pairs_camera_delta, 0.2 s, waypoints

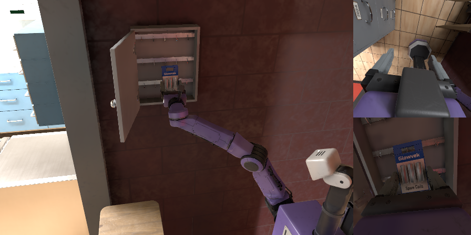R -25 -149 1254, -17 -71 69, 98 -8 15, 73. L 95 454 620, 0 88 48, -17 -47 86, 94. Camera 1890, 0 -88 -48

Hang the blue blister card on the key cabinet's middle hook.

R: position x=-11 y=-16 z=+15 rotation rx=+0.3 ry=-0.7 rz=+0.2 grip=-6 | L: position x=+0 y=+0 z=+0
